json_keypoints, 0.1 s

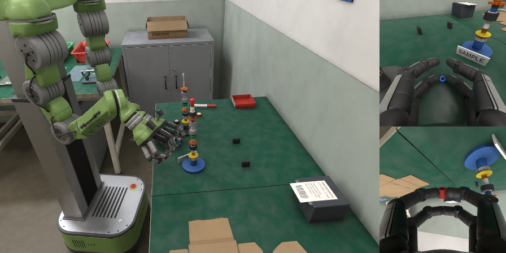R 502 -327 125, 71 -22 -67, 30 95 0, 7, tips 18 -11 130, 18 12 130, -18 5 129, -18 -5 130. L 500 -103 28, 89 -26 -37, -29 -96 0, 10, tips 18 13 146, 18 -14 146, -18 -13 146, -18 14 146. Base. Camera 648 -979 678, -10 83 -55, 99 10 -2
{"right": {"points": [416.6, -301.2, 205.6, 497.6, -340.2, 124.9, 505.6, -314.4, 125.0], "thumb": [18.4, -11.4, 130.3], "index": [18.4, 11.6, 130.2], "middle": [-18.4, 4.7, 129.3], "ring": [-18.4, -5.0, 129.5]}, "left": {"points": [393.1, -71.5, 72.6, 495.4, -117.8, 27.8, 504.1, -88.7, 27.8], "thumb": [18.4, 12.9, 146.3], "index": [18.4, -13.5, 146.3], "middle": [-18.4, -12.9, 146.4], "ring": [-18.4, 13.9, 146.3]}, "base": [0.0, 0.0, 0.000]}

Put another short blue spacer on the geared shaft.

{"right": {"points": [416.5, -301.1, 205.5, 498.6, -336.9, 125.0, 504.5, -317.8, 125.1], "thumb": [18.4, 3.6, 120.2], "index": [21.4, -14.5, 109.2], "middle": [-18.4, -19.2, 110.5], "ring": [-18.4, 19.2, 110.5]}, "left": {"points": [393.0, -71.6, 75.0, 496.1, -115.3, 30.1, 503.2, -91.5, 30.1], "thumb": [18.4, 9.9, 145.3], "index": [18.4, -9.5, 144.3], "middle": [-18.4, -7.9, 144.4], "ring": [-18.4, 9.9, 144.3]}, "base": [0.1, -0.1, 0.000]}
